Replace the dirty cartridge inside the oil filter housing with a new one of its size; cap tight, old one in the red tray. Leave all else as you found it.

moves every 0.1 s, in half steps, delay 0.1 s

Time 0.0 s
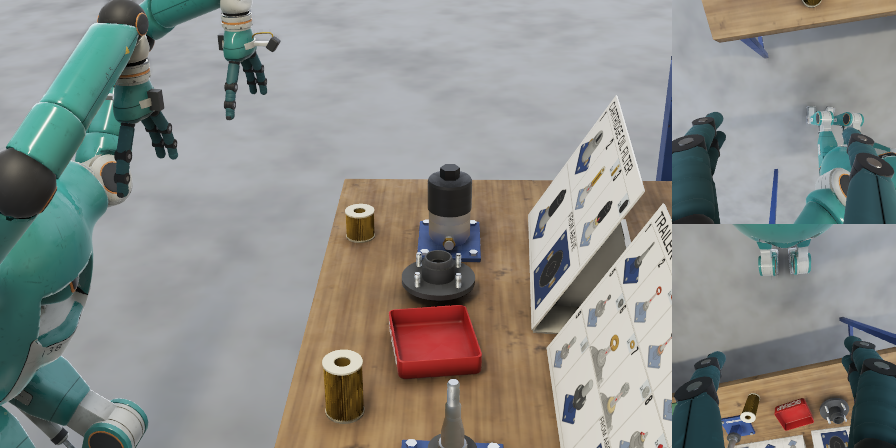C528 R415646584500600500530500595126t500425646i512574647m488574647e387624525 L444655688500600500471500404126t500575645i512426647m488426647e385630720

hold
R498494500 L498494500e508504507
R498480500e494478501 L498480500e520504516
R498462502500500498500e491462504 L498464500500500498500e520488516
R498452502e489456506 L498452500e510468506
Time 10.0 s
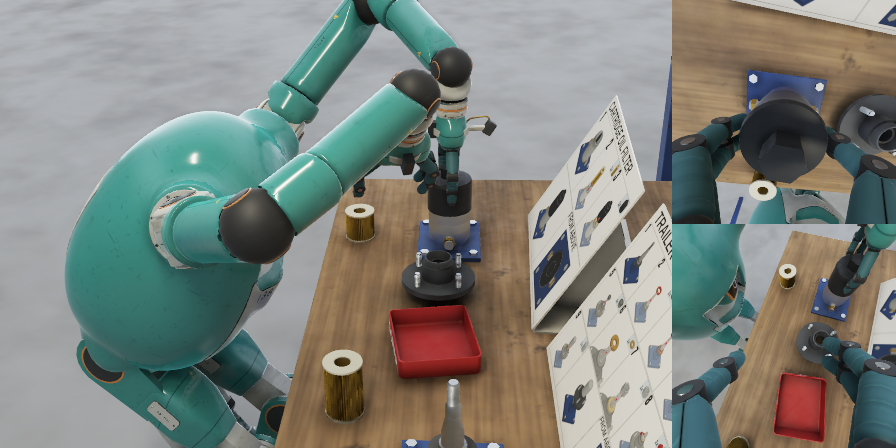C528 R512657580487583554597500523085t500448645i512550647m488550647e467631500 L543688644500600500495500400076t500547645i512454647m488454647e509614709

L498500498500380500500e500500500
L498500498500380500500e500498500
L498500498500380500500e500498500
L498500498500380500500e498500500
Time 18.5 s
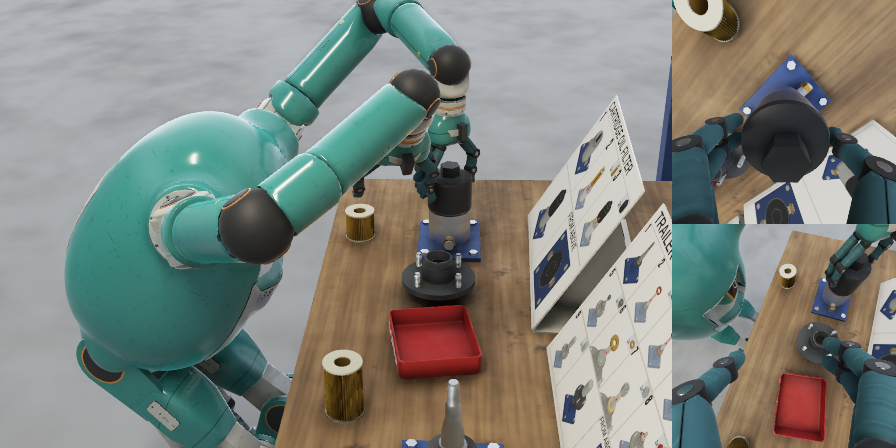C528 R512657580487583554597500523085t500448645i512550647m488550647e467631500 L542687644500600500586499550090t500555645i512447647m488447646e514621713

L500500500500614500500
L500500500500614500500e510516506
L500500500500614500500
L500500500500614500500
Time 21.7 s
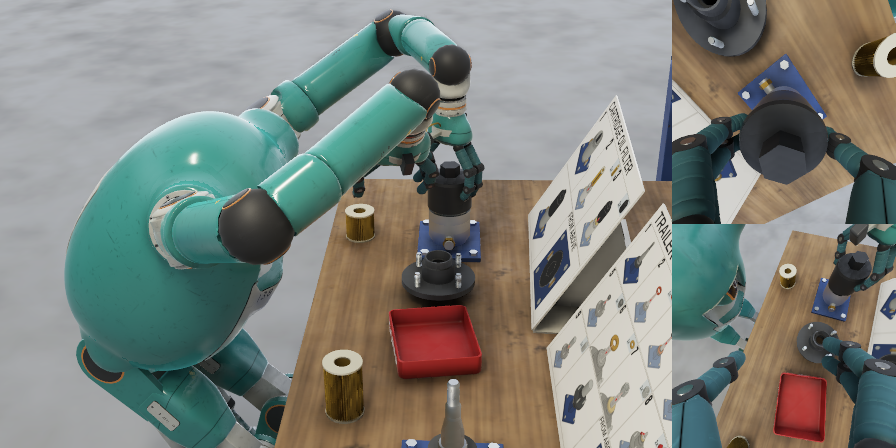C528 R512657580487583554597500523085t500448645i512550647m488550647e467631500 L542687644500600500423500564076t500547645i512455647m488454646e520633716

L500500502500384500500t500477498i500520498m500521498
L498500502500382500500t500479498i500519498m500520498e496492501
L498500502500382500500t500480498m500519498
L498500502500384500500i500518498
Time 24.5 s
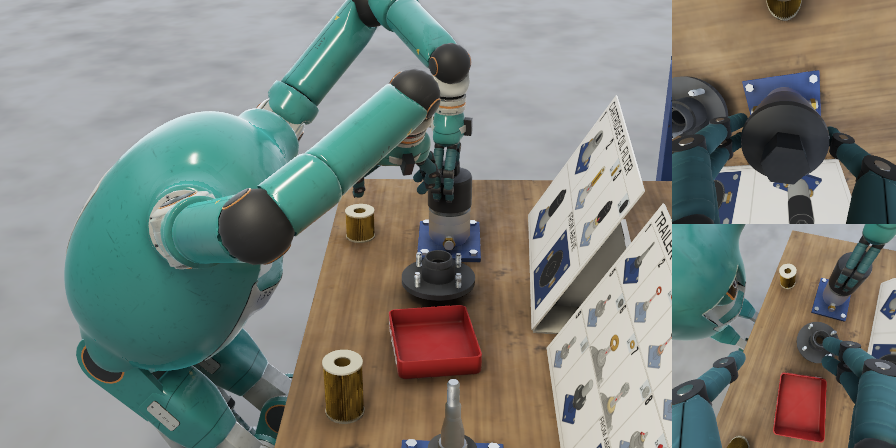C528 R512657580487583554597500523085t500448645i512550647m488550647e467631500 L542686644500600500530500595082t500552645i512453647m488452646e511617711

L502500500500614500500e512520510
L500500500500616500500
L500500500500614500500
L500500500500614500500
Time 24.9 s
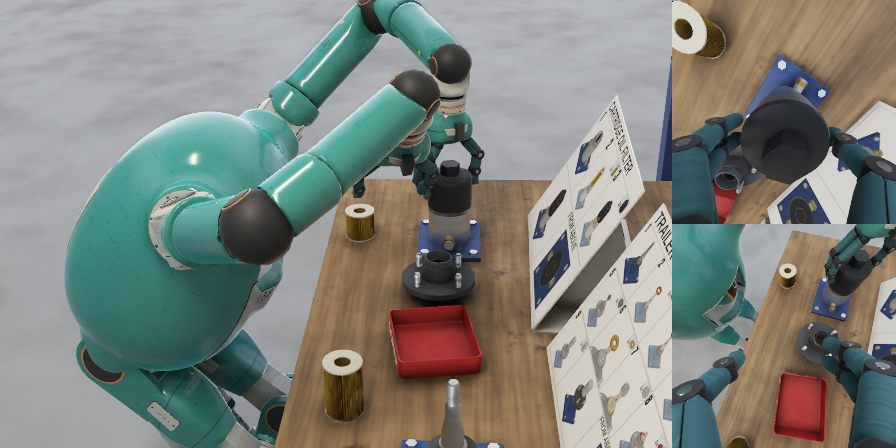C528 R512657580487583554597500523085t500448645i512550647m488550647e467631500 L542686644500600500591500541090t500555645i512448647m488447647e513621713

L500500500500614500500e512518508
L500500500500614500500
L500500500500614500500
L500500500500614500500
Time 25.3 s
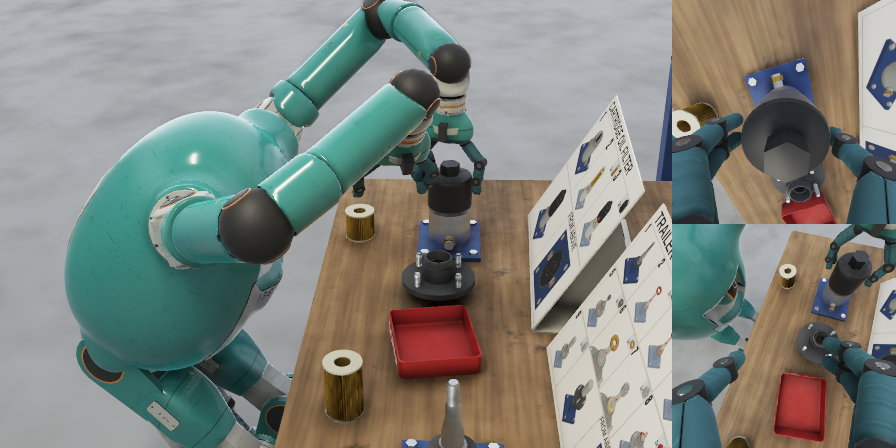C528 R512657580487583554597500523085t500448645i512550647m488550647e467631500 L542686644500600500585500447090t500555645i512448647m488447646e515624714

L500500500500614500500e509516504
L500502500500614500500
L500500500500614500500
L500500500500614500500e509514502
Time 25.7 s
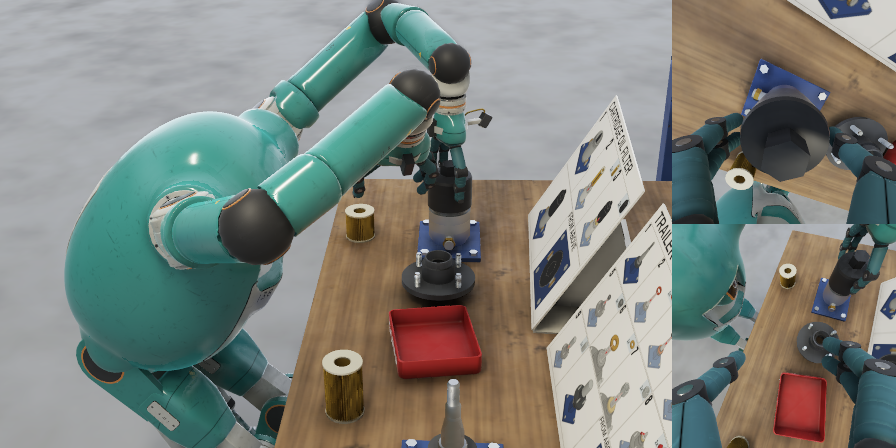C528 R512657580487583554597500523085t500448645i512550647m488550647e467631500 L542686644500600500525500403090t500555645i512448647m488447646e517627715

L500500500500614500500
L500500500500614500500
L500500500500614500500e507512503
L500500500500614500500
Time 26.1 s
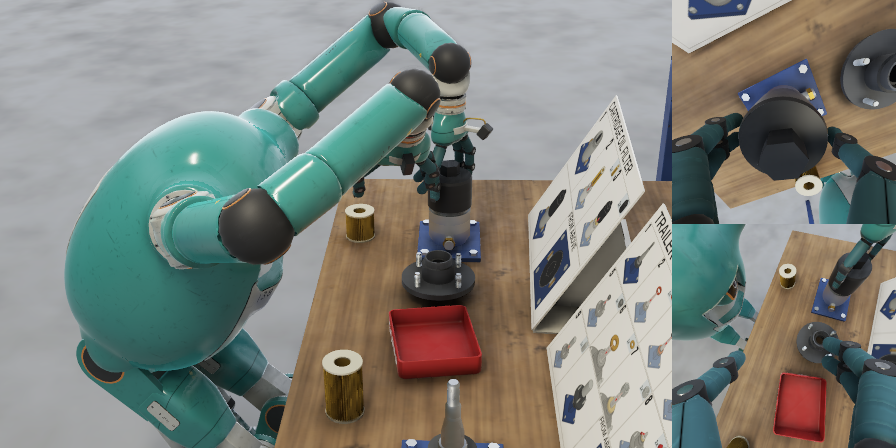C528 R512657580487583554597500523085t500448645i512550647m488550647e467631500 L542686644500600500434500425090t500555645i512448647m488447646e518629715

L500500500500614500500
L500500500500614500500e506512501
L500500500502614500500
L500500500502614500500
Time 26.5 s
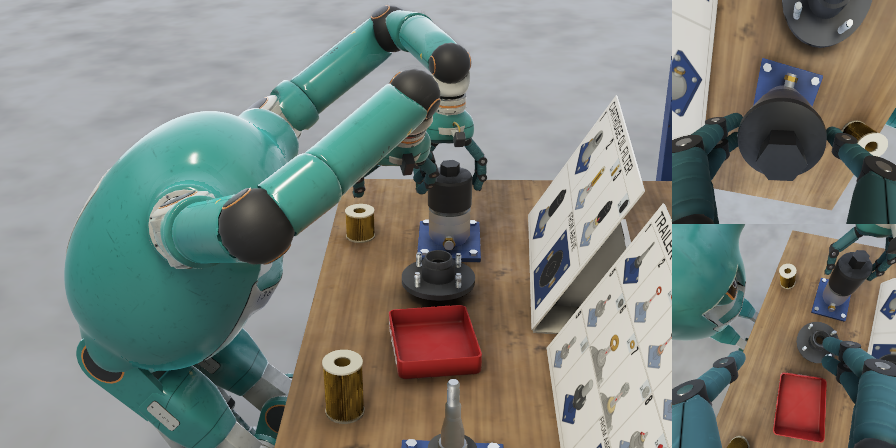C528 R512657580487583554597500523085t500448645i512550647m488550647e467631500 L542686644500600500400500490090t500555645i512448647m488447646e520632716

L500500500500612500500e506512501
L500500500500596500500
L500500500500576500500t500492500i500504500m500505500
L500500500500552500500i500505500
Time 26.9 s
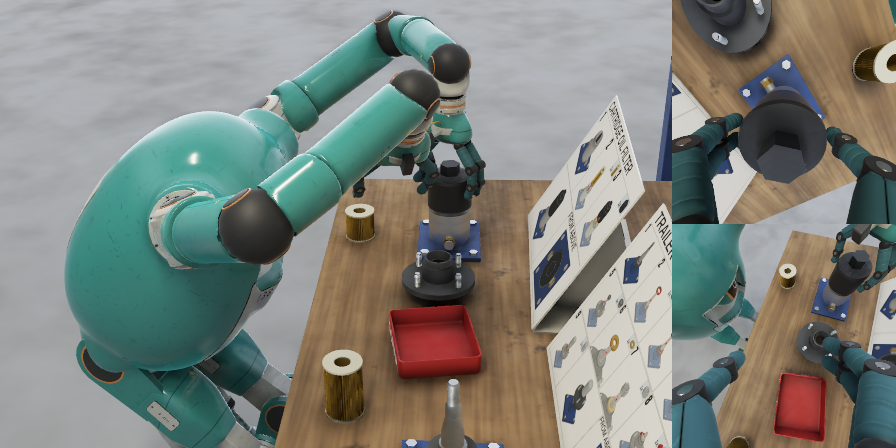C528 R512657580487583554597500523085t500448645i512550647m488550647e467631500 L542686644500600500432500573090t500555645i512448647m488447646e521634716

L500500500500530500500m500505500
L500500500500514500500t500498500i500505500m500505500
Lt500504500i500505500m500505500
Lt500503500i500501500m500501500
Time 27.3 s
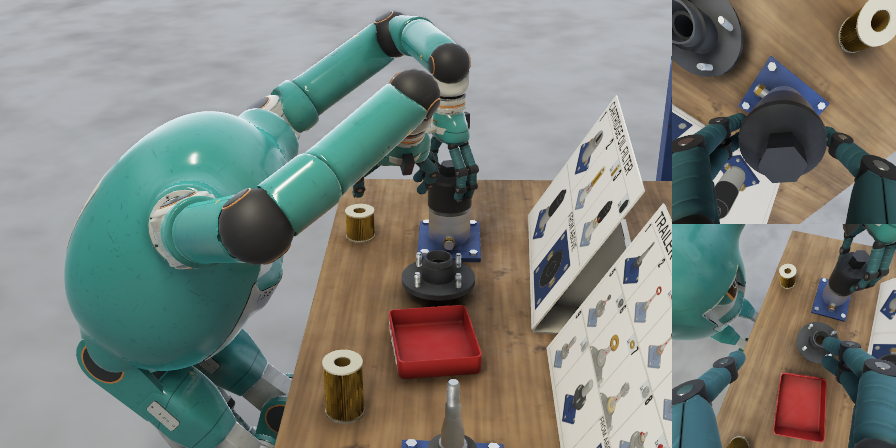C528 R512657580487583554597500523085t500448645i512550647m488550647e467631500 L542686644500600500454500589080t500548645i512452647m488451646e521634716

Lt500490500i500508500m500508500
L500500502500496500500t500476498i500517499m500518499
L500500502500472502500t500468495i500525497m500526497
L500500500500444502500e502500498
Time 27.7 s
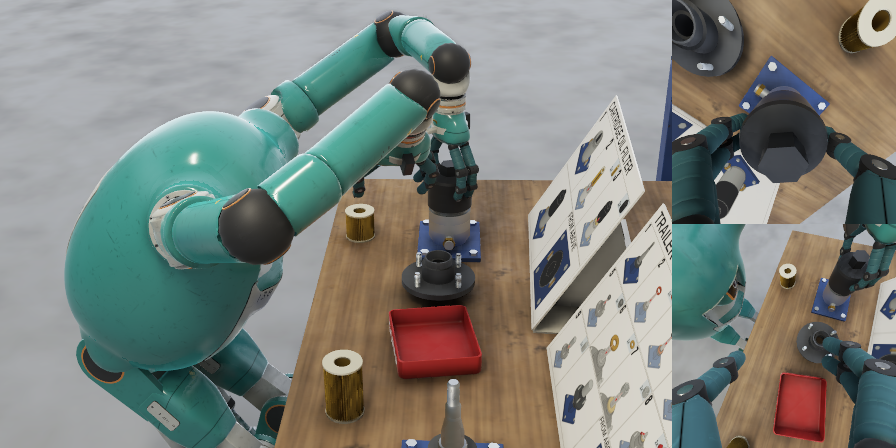C528 R512657580487583554597500523085t500448645i512550647m488550647e467631500 L542686644500600500451500587076t500547646i512455647m488453646e521634716

L500500500500414500500t500470494i500526496m500527496
L500500500500394500500t500473495i500523497m500525497
L500500500502386500500t500475496i500521497m500523497e497492497
L500500502500384500500t500478497i500520498m500521498
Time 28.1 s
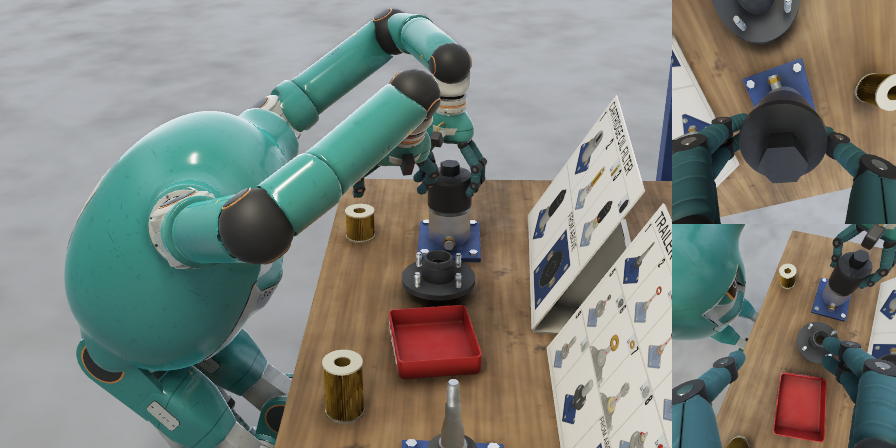C528 R512657580487583554597500523085t500448645i512550647m488550647e467631500 L542686644500600500407500537075t500546645i512455647m488454646e520632716

L498500502500382500500t500480498i500518498m500520498
L498500502500382502500t500481498i500517498m500518498e495490497
L498500502500384502500
L497500503500384500500
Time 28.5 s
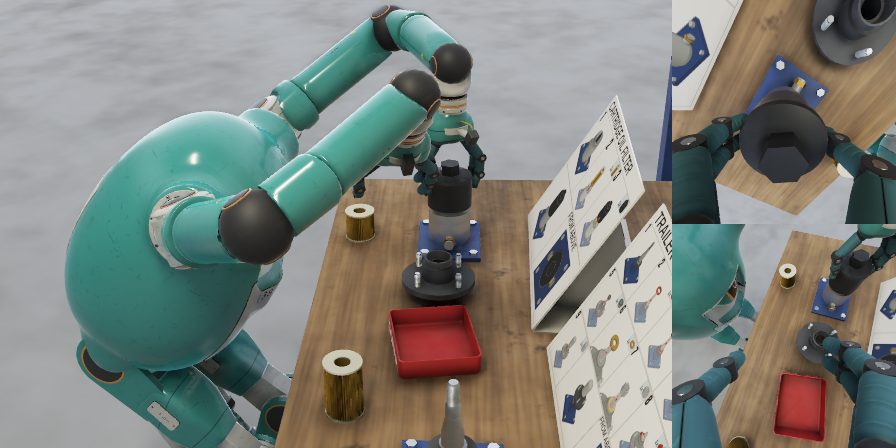C528 R512657580487583554597500523085t500448645i512550647m488550647e467631500 L543686644500600500408500461075t500547645i512455647m488454646e519630715

L496500501500384500500t500481498i500516499m500517499e494490499
L496500501500384502500
L496500501500384502500t500482499
L496500501500384500500e494490499
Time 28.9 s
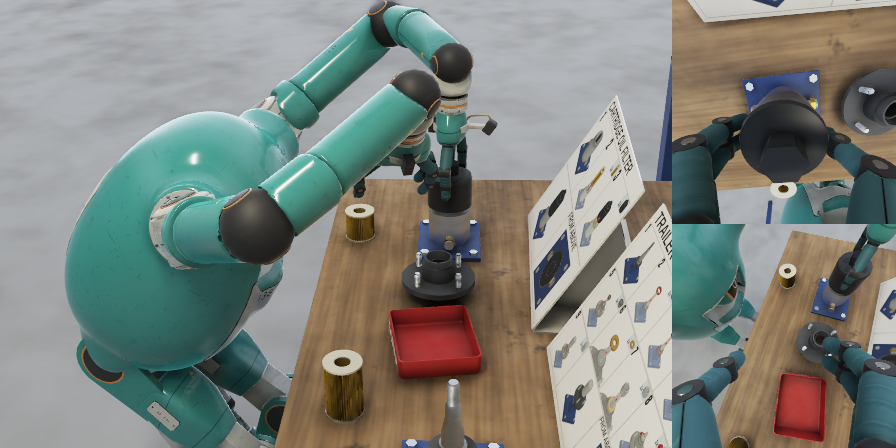C528 R512657580487583554597500523085t500448645i512550647m488550647e467631500 L543686644500600500482500402076t500547645i512455647m488454646e518628715

L496500499500384500500
L496500499500384500500
L496500499500384500500e493488497
L496500499500384500500
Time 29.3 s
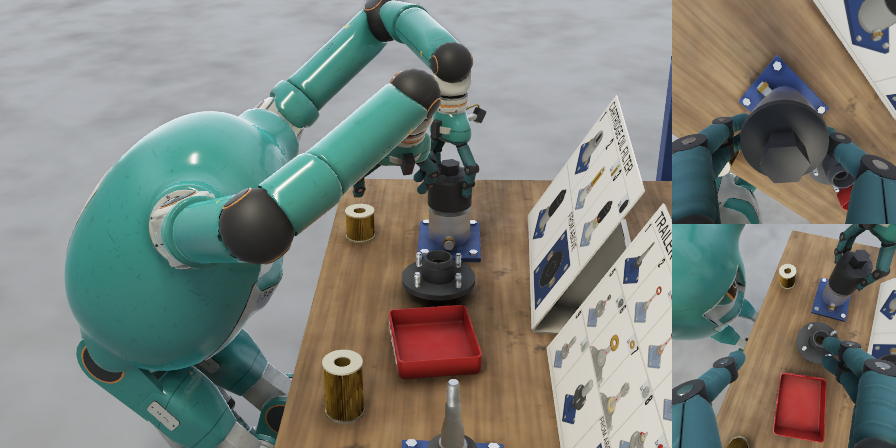C528 R512657580487583554597500523085t500448645i512550647m488550647e467631500 L543685645500600501564500424076t500548645i512456647m488455646e516625714

L498500498500384500500
L497500497500384500500e490486494
L500500498500382500500
L500500498500384500500
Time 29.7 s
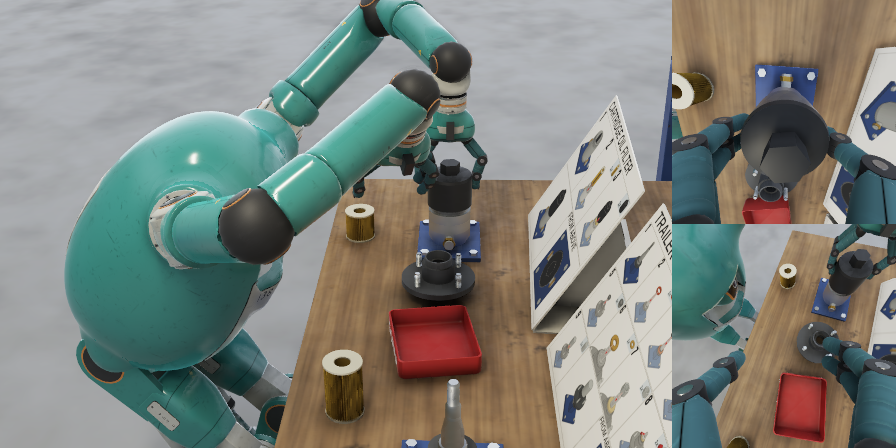C528 R512657580487583554597500523085t500448645i512550647m488550647e467631500 L542685645500600501600500490076t500548646i512456647m488455646e514622713

L500500498500384500500t500481498i500514499m500515499e490484494
L500500498500384500500
L500498498500384500500
L500496500500386500500e488484492
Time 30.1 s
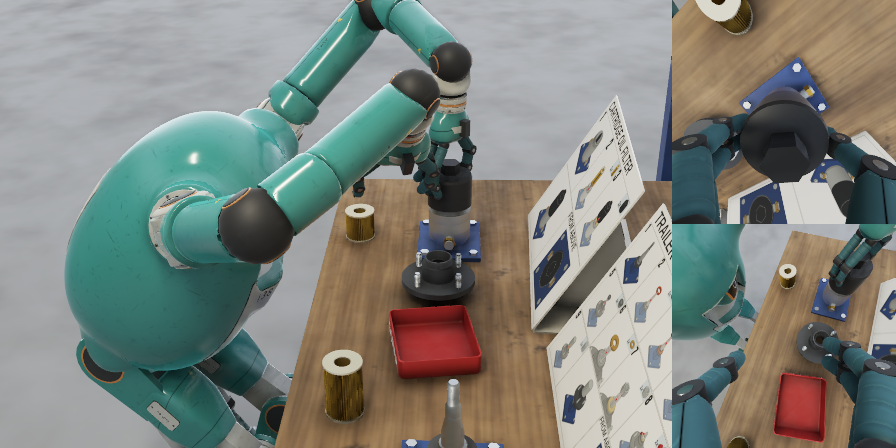C528 R512657580487583554597500523085t500448645i512550647m488550647e467631500 L542685644500600500563500578076t500548645i512456647m488455646e512618712

L500496500500404500500
L500496500500428500500
L500496500502460500500
hold
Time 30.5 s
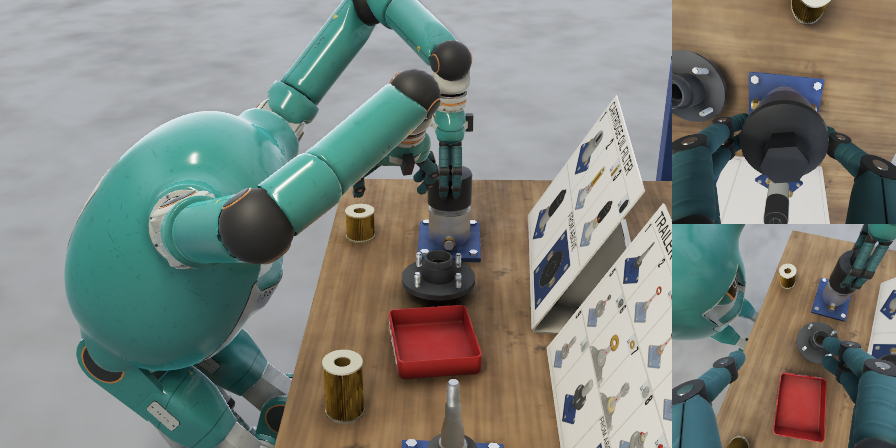C528 R512657580487583554597500523085t500448645i512550647m488550647e467631500 L542685644499600500503500600076t500548645i512456647m488455646e509615710

hold
L500488500
L500476500
L500458500
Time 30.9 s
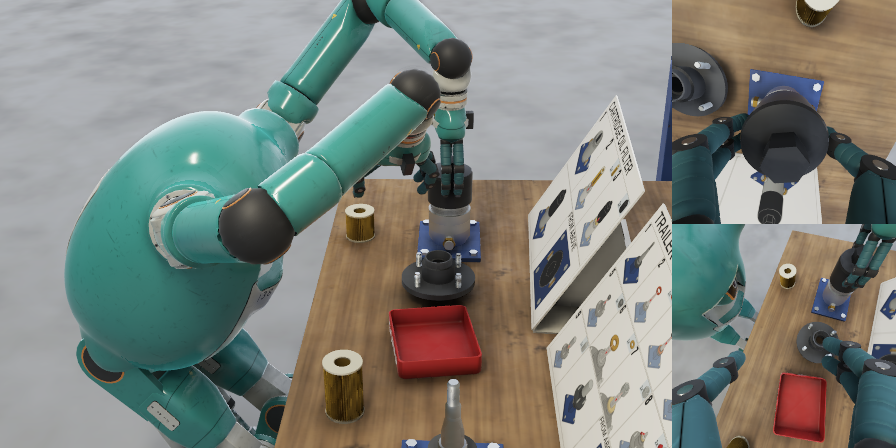C528 R512657580487583554597500523085t500448645i512550647m488550647e467631500 L542683644500600501501499600076t500548645i512456647m488455646e508614710

R501500504500502500500 L502442502e493496504
R508504519500506500500 L508438510500498500500
R516512537500510500500 L515444523
R530520563500516500500 L527450539500496500500
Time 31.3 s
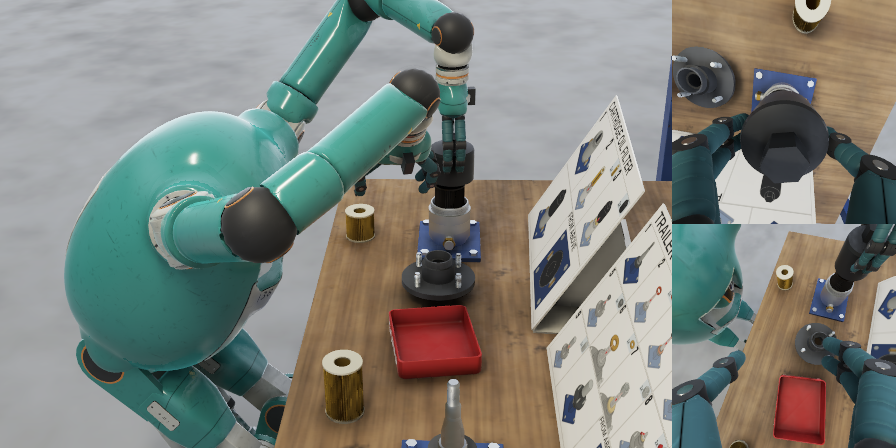C528 R513657581488583555598500521085t500448645i512550647m488550647e468631501 L543672645500600501501499600076t500548645i512456647m488455646e507613710

R541524583500520500500 L538458551500494500500
R546528596500524500500e554480550 L543462558500494500500
R547528602500526500500e554474558 L546464560500494500500
R547528604500528498500e553474566 L544468560500494500500
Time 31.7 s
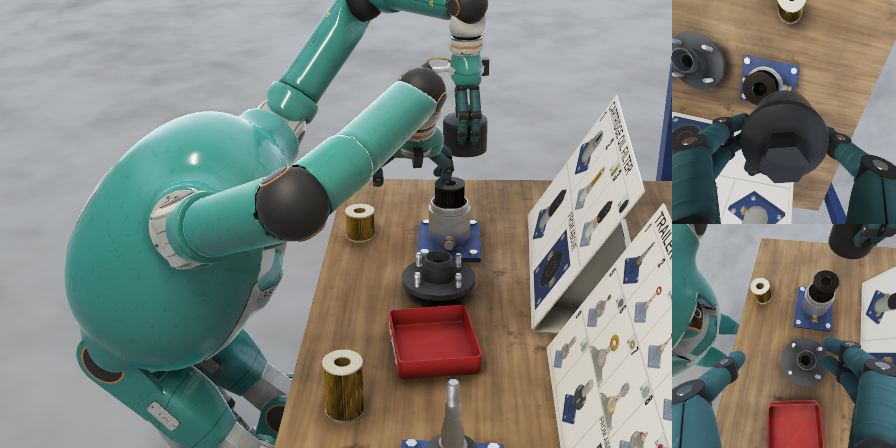C528 R522663601497583555600501504085t500448645i512550647m488550647e478628509 L552661657499600500496500600076t500548645i512456647m488455646e505614714

R547528604500530498500e553478572 L546474560502494498500
R549530604502530500500e548478578 L546480560502492498500
R549528604502530500500e546478586 L545484558500492500500
R547526600500530498500e548492588 L545488556500494500500
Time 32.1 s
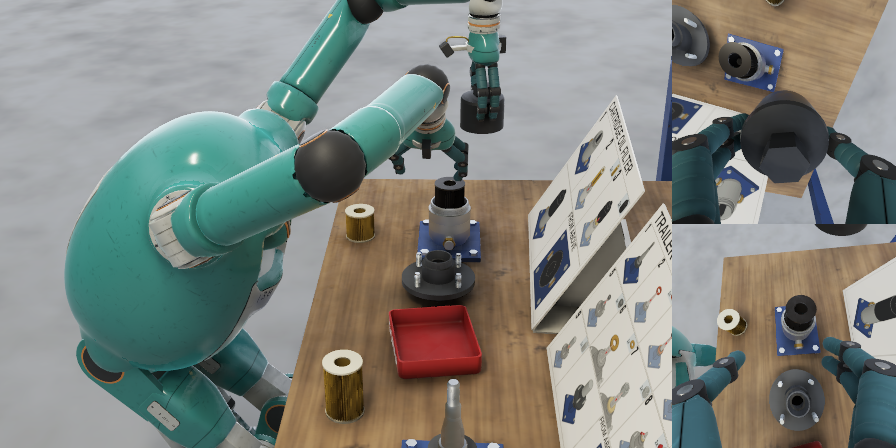C528 R533670624509584554598501483085t500448645i512550647m488550647e490623525 L561656671500600500491500600076t500548645i512456647m488455646e506616717

R543524593500526498500 L542490550502494500500
R534520570502520500500 L532492536502494500500
R522512544502514498500 L519494522
R510504518502508498500 L508496510
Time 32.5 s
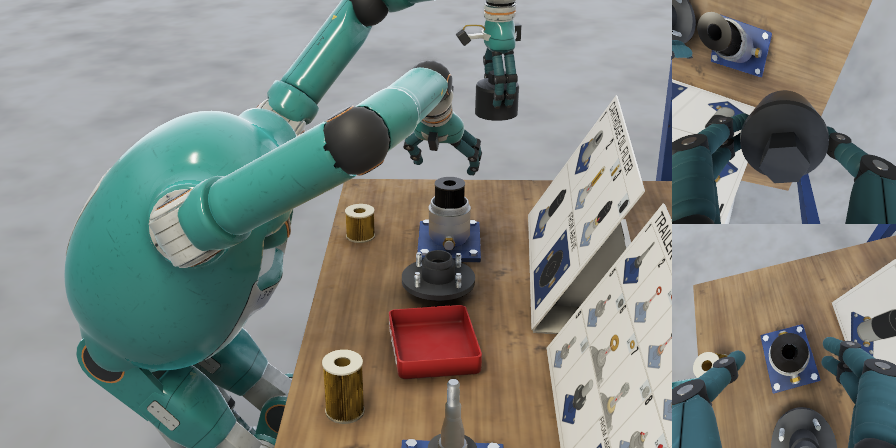C528 R541675642518584551594501466085t500448645i512550647m488550647e499622544 L569654680499600500487500599076t500548645i512456647m488455646e508617717

R503500505
hold
L500500498500500498500
hold
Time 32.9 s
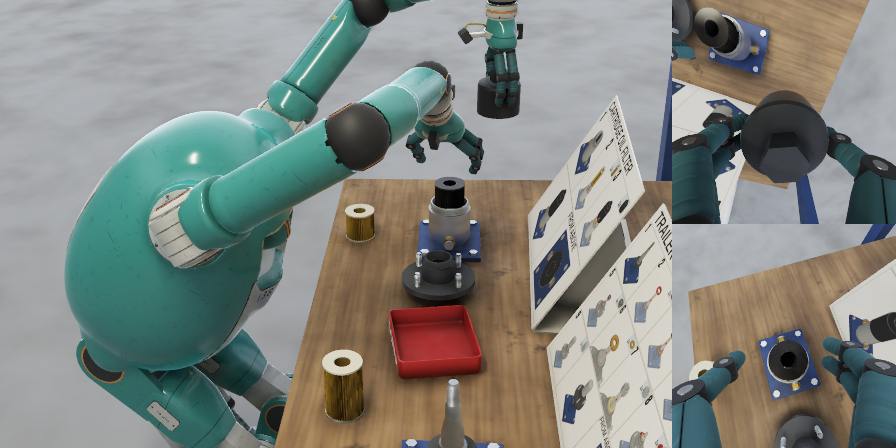C528 R542675644520583552593500464085t500448645i512550647m488550647e499621546 L570654681499600500487500599076t500548645i512456647m488455646e508617716

hold
R500508498
R502520498t500503500
R503534497t500506500i500498500m500498500
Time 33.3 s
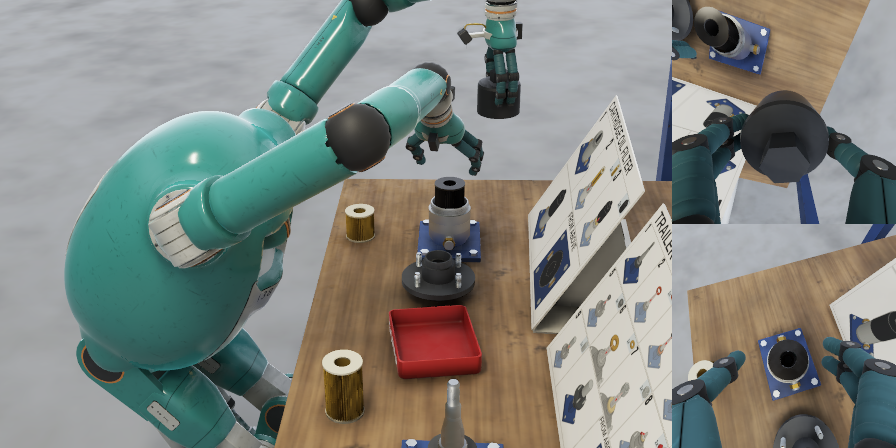C528 R542676643520583551593500464085t500448645i512550647m488550647e499622546 L570654681500600500487500599076t500548645i512456647m488455646e508617717

R502544498i500497500m500497500
R502548498i500496500m500496500e506512501
R500546498t500506500i500492500m500492500e507510503
R500532500t500508500i500489500m500489500e507510503
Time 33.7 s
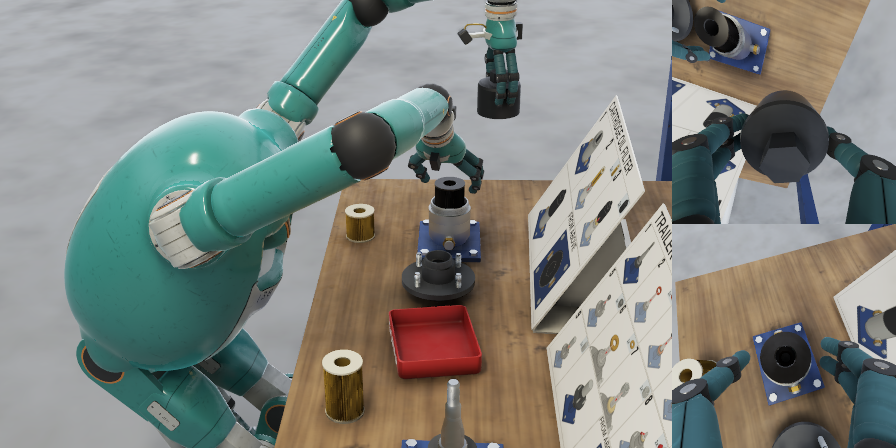C528 R543685643520583551593500464078t500453645i512548647m488548647e501625546 L570654681500600500487500599076t500548645i512456647m488455646e508617717

R500522500i500488500m500488500e505506503
Rt500509500i500488500m500488500
Rt500503500i500498500m500498500
Rt500514498i500491498m500491498
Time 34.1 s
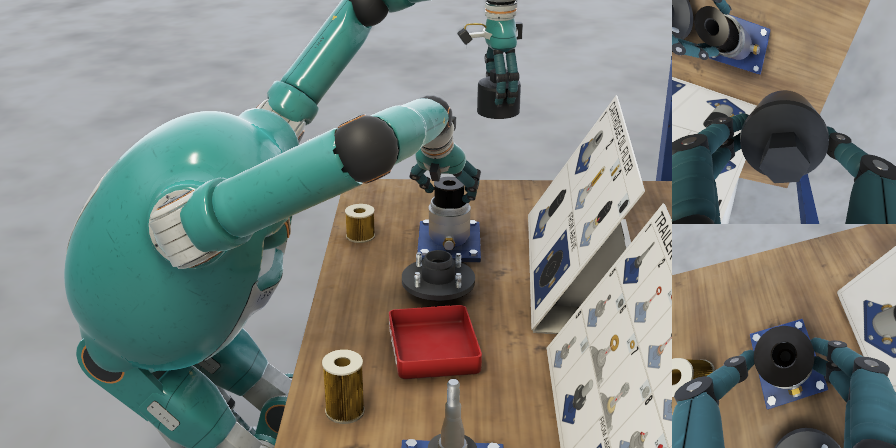C528 R543690643520583552593500464055t500463645i512535647m488535647e502626546 L570654681500600500487500599076t500548645i512456647m488455646e508617717

Rt500523494i500483496m500483496
Rt500530490i500477494m500476494
R500500500
R500498500t500529490i500476494m500475494
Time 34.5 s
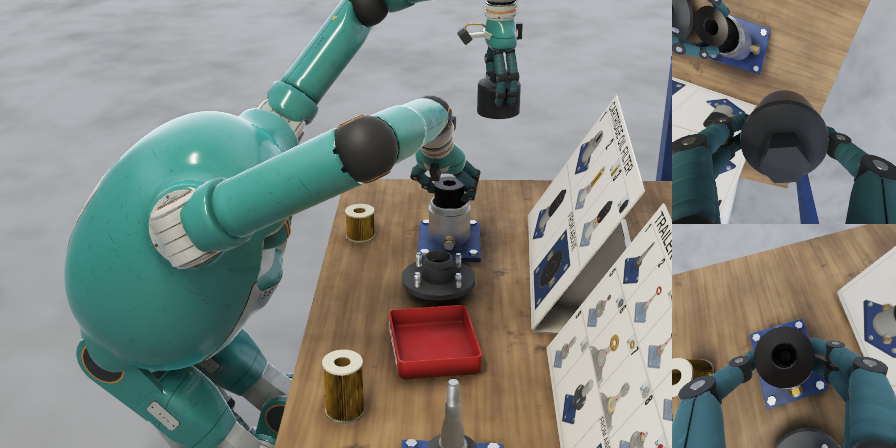C528 R543690643520583551593500464049t500467645i512533646m488534646e502626546 L570654681500600500487500599076t500548645i512456647m488455646e508617717

R500490500t500528491
R500476500i500477494m500476494
R500456500t500527491
R500442500t500527492i500478495
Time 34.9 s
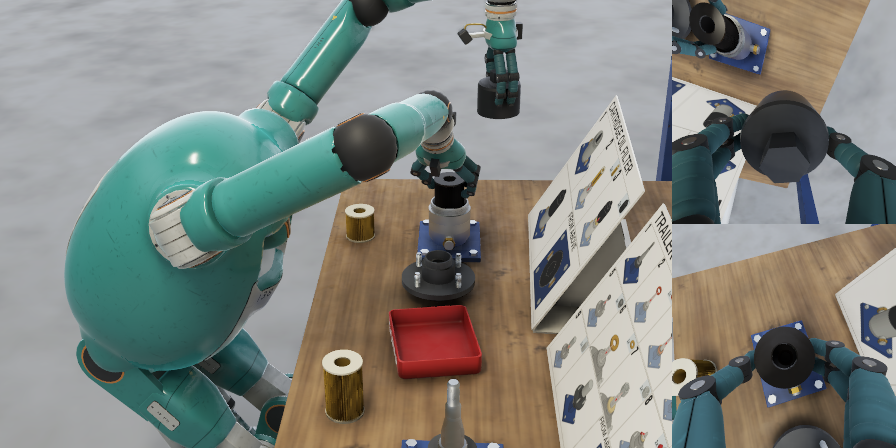C528 R543686643520583551593500464049t500467645i512533646m488534646e501625546 L570654681500600500487500599076t500548645i512456647m488455646e508617717

R500434498498500500500t500526492m500477495
R498434492i500479495e483476498
R494444471500504500500e478480476
R488460443500510500500e476496446
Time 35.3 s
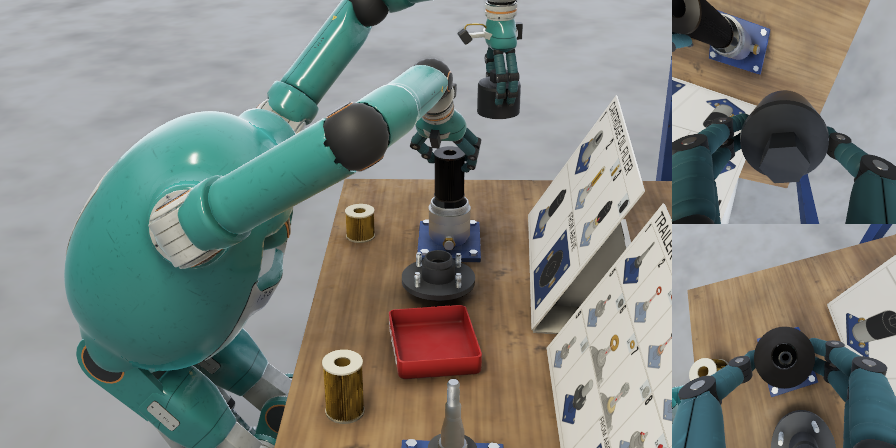C528 R542672641520584551593500464049t500467645i512533646m488534647e499621545 L570654681500600500487500599076t500548645i512456647m488455646e508617717

R483474412500514500500
R477488388500518500500e454510404
R476492380500520500500e447518397
R477496378500520500500e436518404
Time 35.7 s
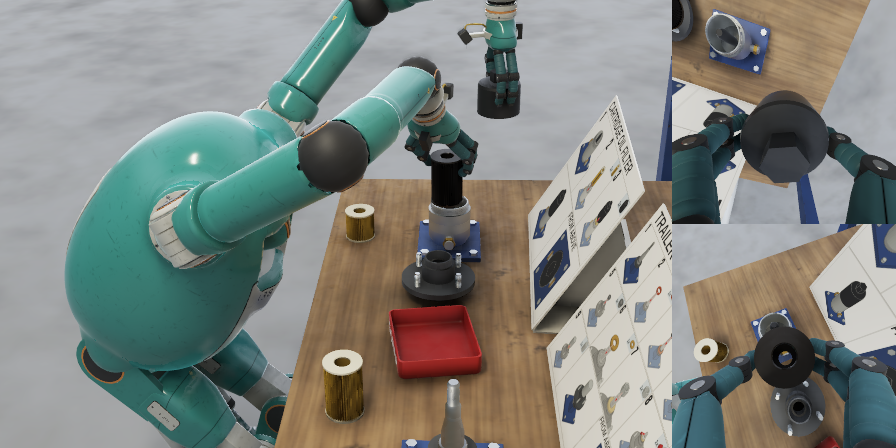C528 R538667621526583548588500453049t500467645i512533646m488534647e491621529 L570654681500600500487500599076t500548645i512456647m488455646e508617717

R478500380500520500500e425514412
R476506380498520502500t500525493m500478495e421518419
R476518382498522502500e421524427
R477534386498522500500e420532434
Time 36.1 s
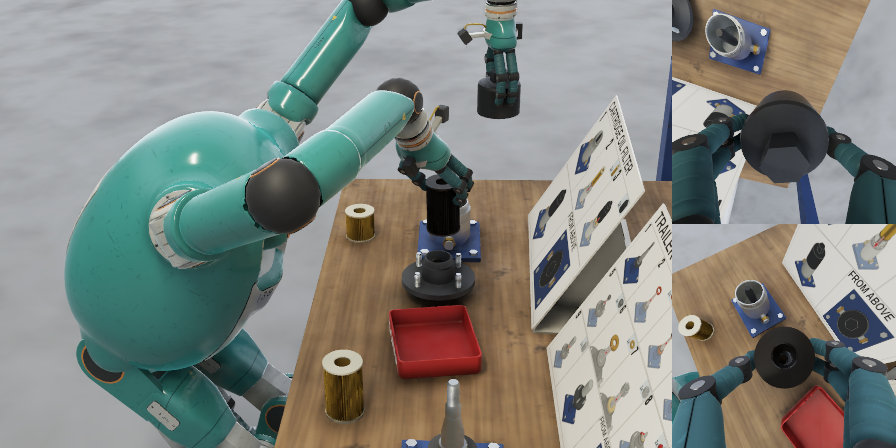C528 R534668594534583544580500440049t500467645i512533646m488533647e475625509 L570654681500600500487500599076t500548645i512456647m488455646e508617717

R478546390498522500500e419538440
R476552393500522500500e415540447
R477550396500522500500
R479546404498520500500
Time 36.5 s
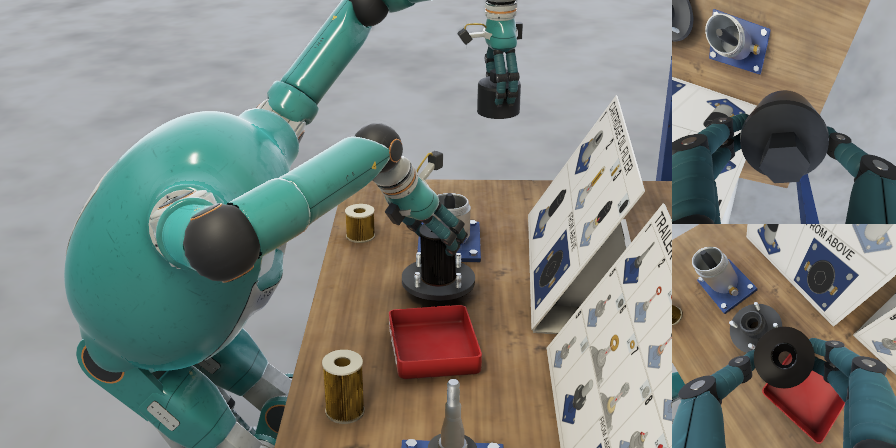C528 R529678570541583538568500427049t500467645i512533646m488533647e457633495 L570654681500600500487500599076t500548645i512456647m488455646e508617717

R486534427498514500500
R492522453500510502500i500480496m500479495
R495510479
R499502494498502500500
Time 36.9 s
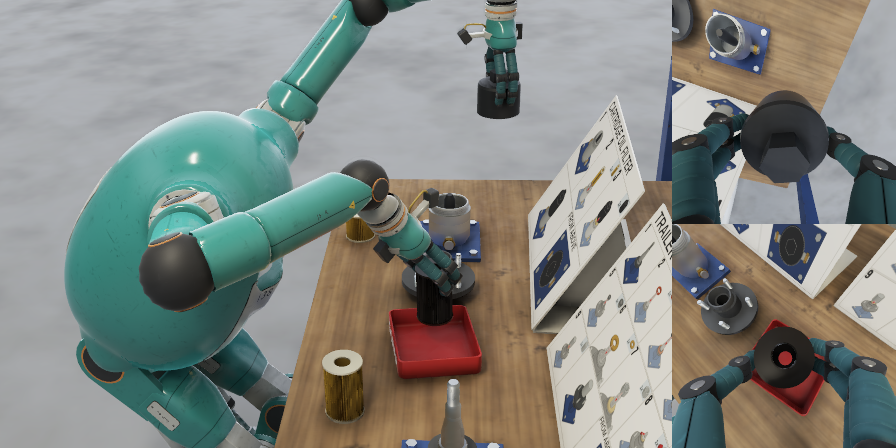C528 R526685555544583533561500420049t500467645i512533646m488533647e444640489 L570654681500600500487500599076t500548645i512456647m488455646e508617717

hold
Rt500525493
R500502500t500524493i500481495
R500510500
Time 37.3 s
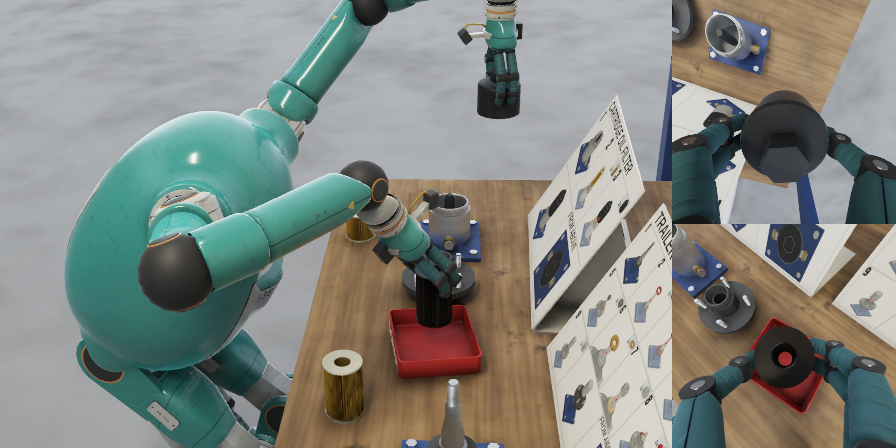C528 R526685555544584532560499420049t500467645i512533647m488533647e443640489 L570654681500600500487500599076t500548645i512456647m488455646e508617717

R500524500
R500540500
R500550500
R500548500
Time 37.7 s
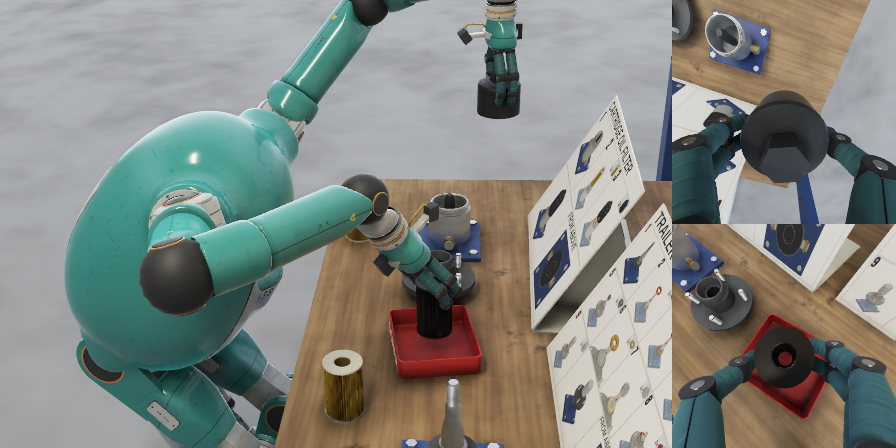C528 R526692555544584532560499420049t500467645i512533647m488533647e443641489 L570654681500600500487500599076t500548645i512456647m488455646e508617717

R500536500
R500522500
R500510500
R500504500
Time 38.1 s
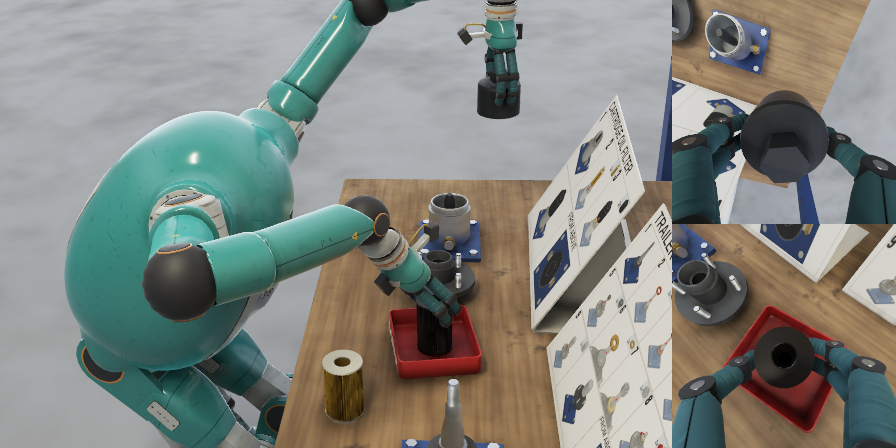C528 R526699555544584532560499420049t500467645i512533647m488533647e444643488 L570654681500600500487500599076t500548645i512456647m488455646e508617717

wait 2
R498500500t500513497i500490498m500489498
R498498500t500501500i500499500m500499500
R500488500t500498500i500501500m500501500
R500474500t500499500
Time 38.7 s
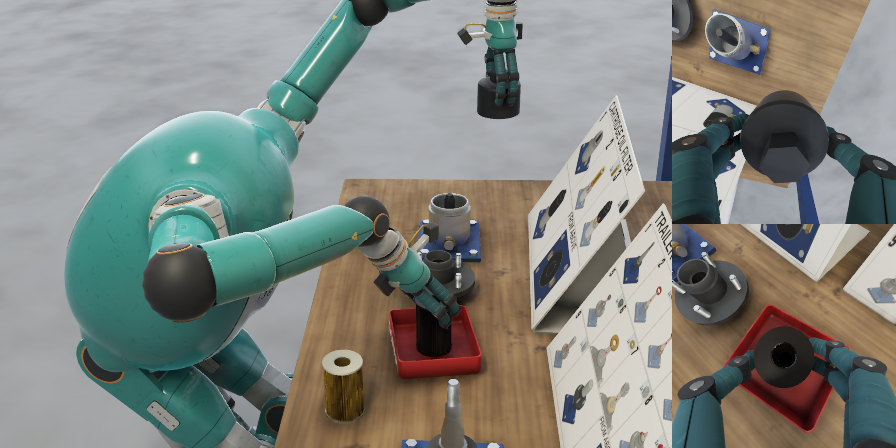C528 R526699555544584532560499420052t500465645i512534647m488534647e444643488 L570654681500600500487500599076t500548645i512456647m488455646e508617717

R497458495500498500500t500499500i500502500m500502500
R489446486500496500500i500501500m500501500
R470450466500492500500t500491500i500510500m500509500
R453462445500486500500t500496500i500505500m500504500
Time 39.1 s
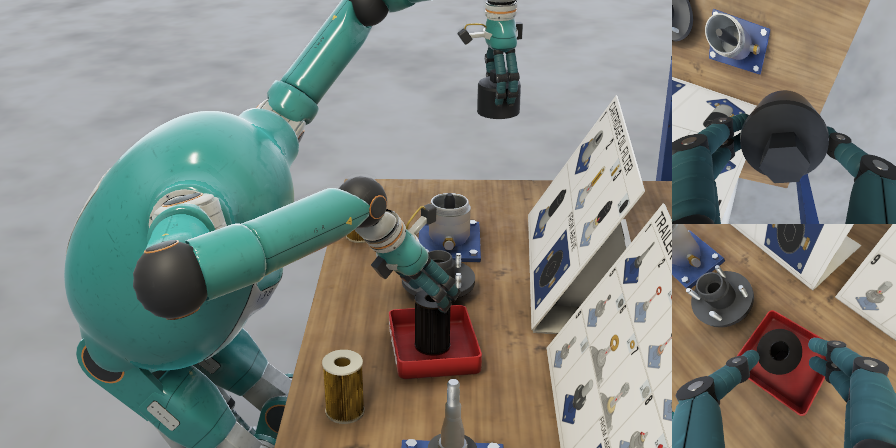C528 R525691554543584533561499421054t500464645i512535647m488536647e442642488 L570654681500600500487500599076t500548645i512456647m488455646e508617717

R439474427500482500500t500489500i500512500m500511500
R429484417500478502500t500497500i500503500m500503500
R422492415500476502500t500490500i500510500m500510500e405538506
R420498417500474500500
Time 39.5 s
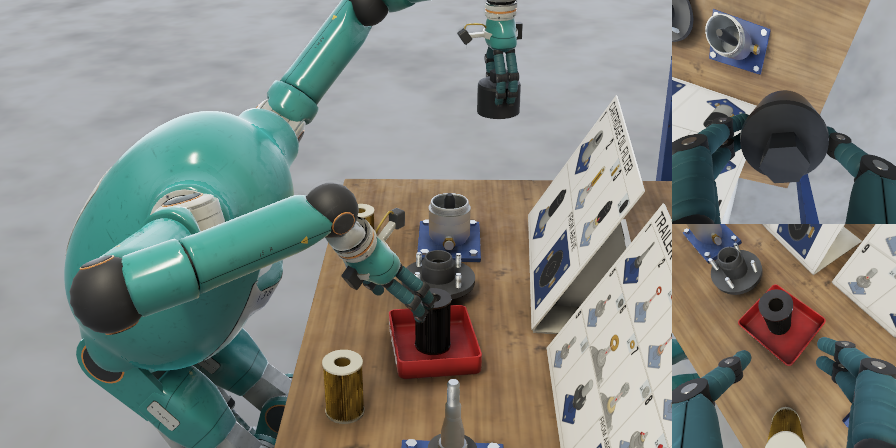C528 R510684537538584540573500431073t500455645i512545647m488544647e422646488 L570654681500600500487500599076t500548645i512456647m488455646e508617717

R422504423500474500500
R427510430498476502500
R446508448498482502500
R466506468500488502500
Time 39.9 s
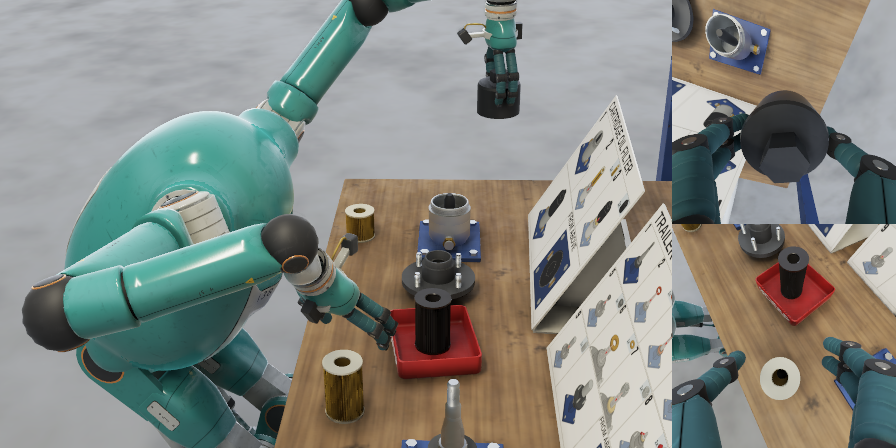C528 R495684522531583546583499444085t500448645i512551647m488551647e405654490 L570654681500600500487500599076t500548645i512456647m488455646e508617717

R484504485
hold
hold
hold
R498508500498500500500
